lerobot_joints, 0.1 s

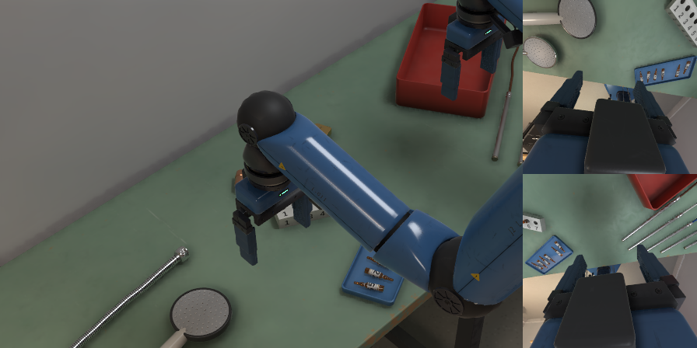R joints -2 20 92 0 -112 2, 545 -197 1012, 0 0 -100, 0 -100 0, 94. L joints 9 15 99 0 -114 -9, 507 286 1012, 0 0 -100, 0 -100 0, 94. Torso joints 816. Camera -166 815 1965, 57 -44 -69, -66 -75 -7
{"right_j1.pos": -2.3, "right_j2.pos": 19.6, "right_j3.pos": 92.3, "right_j4.pos": 0.0, "right_j5.pos": -111.9, "right_j6.pos": 2.3, "right_grip.pos": 100, "left_j1.pos": 9.4, "left_j2.pos": 14.8, "left_j3.pos": 99.4, "left_j4.pos": 0.0, "left_j5.pos": -114.2, "left_j6.pos": -9.4, "left_grip.pos": 100, "t1.pos": 816.4}

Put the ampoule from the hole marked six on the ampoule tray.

{"right_j1.pos": -2.3, "right_j2.pos": 19.7, "right_j3.pos": 92.2, "right_j4.pos": 0.0, "right_j5.pos": -111.9, "right_j6.pos": 2.3, "right_grip.pos": 100, "left_j1.pos": 9.4, "left_j2.pos": 14.8, "left_j3.pos": 99.3, "left_j4.pos": 0.0, "left_j5.pos": -114.1, "left_j6.pos": -9.4, "left_grip.pos": 57, "t1.pos": 816.4}
